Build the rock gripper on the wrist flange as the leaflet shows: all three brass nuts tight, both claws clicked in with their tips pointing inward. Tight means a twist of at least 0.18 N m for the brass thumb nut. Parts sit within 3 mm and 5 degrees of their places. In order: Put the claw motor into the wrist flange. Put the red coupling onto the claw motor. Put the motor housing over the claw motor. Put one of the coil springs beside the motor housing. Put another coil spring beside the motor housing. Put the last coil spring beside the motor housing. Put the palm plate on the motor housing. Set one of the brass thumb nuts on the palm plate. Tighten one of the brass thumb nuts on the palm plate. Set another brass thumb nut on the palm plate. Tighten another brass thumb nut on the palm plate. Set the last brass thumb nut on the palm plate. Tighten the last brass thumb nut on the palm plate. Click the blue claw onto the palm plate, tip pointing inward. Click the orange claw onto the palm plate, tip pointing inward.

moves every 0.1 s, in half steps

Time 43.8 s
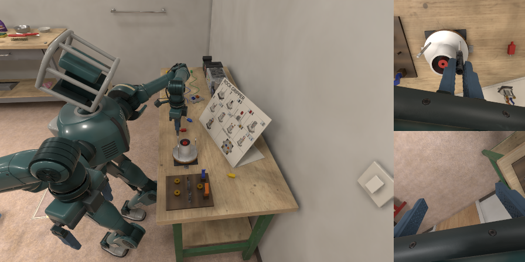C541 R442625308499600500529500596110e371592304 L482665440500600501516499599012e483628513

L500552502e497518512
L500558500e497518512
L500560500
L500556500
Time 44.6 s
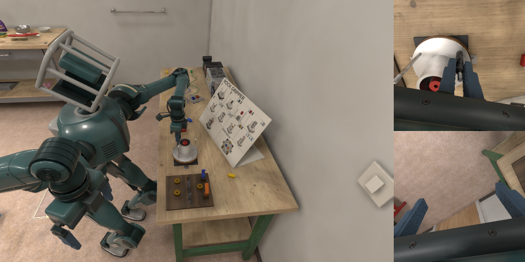C541 R442625308499600500529500596110e371592304 L482683440500600500516500599012e483635515

hold
hold
L500500500
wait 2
L500476500
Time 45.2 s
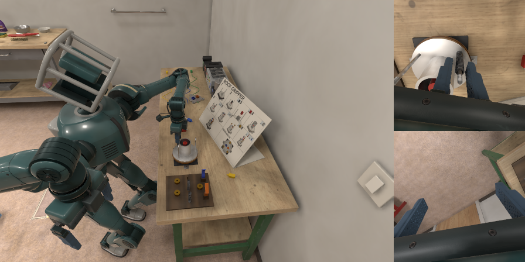C541 R442625308499600500529500596110e371592304 L482684440500600500516500599022e483636515

L500448498
L503418492500494500500
L505406480500484500508e508450475
L512424453500464500500
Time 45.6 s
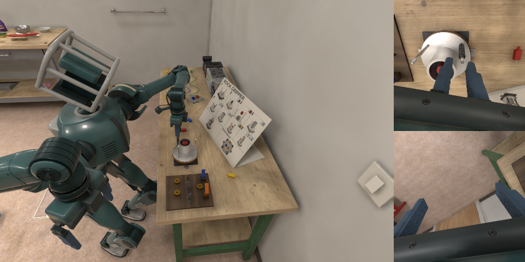C541 R442625308499600500529500596110e371592304 L483669439500600500511500599023e484629512

L517456427500444500500
L521490413500432500500
L521514411500428500500
L521526409500428500500e526482418
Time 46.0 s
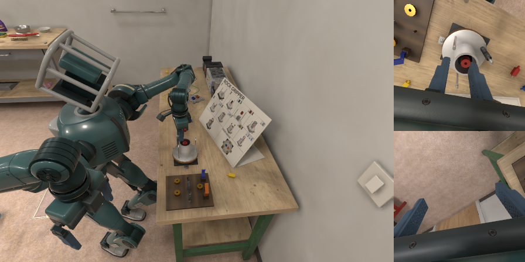C541 R442625308499600500529500596110e371592304 L487665422500600500467500594030e491622496

L523528409500428500500e520482415
L521528409500428498500
L521528409500428498500
L523528409498428498500
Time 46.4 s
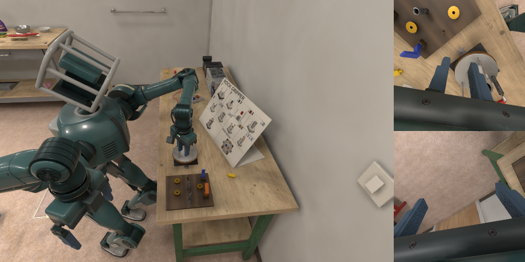C541 R442625308499600500529500596110e371592304 L491670404500600501425499566030e494620478

L523528409498428500500
L521528413498430500500
L520528421500438498500
L515530439500452498500
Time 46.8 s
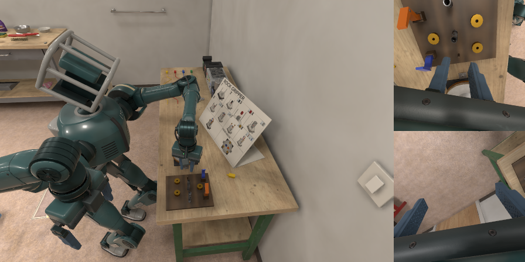C541 R442625308499600500529500596110e371592304 L495675386499600501403499522030e495620461

L509534461498470498500
L505532482498484500500
L502524494
L502512500
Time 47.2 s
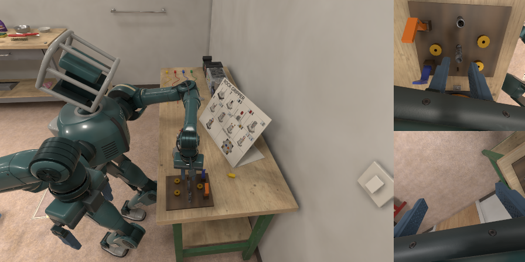C541 R442625308499600500529500596110e371592304 L496681381499600500400499508030e495623455

hold
hold
hold
L500516500
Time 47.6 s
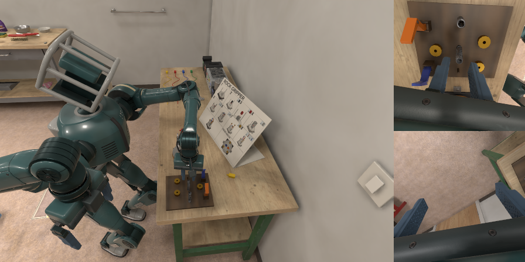C541 R442625308499600500529500596110e371592304 L496682381500600500400500508030e495623456

L500530500
L500536502
L500532502
L500526500e500502498
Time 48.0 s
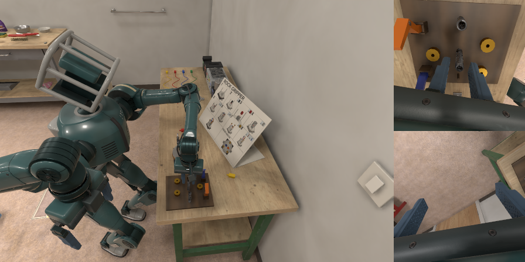C541 R442625308499600500529500596110e371592304 L496689381499600500400499508030e496626456

L498518500500500500477e500500498
L498508500
L500504500
hold
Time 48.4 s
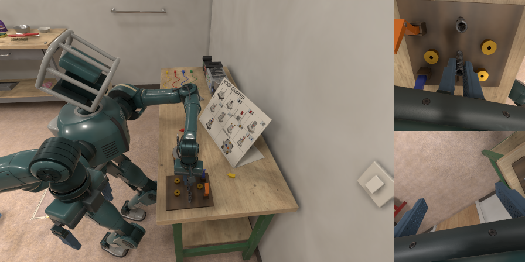C541 R442625308499600500529500596110e371592304 L496691381500600500400500508013e496627455

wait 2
L500496500
L500478500
L500456502500498500500
L502434520500488500500
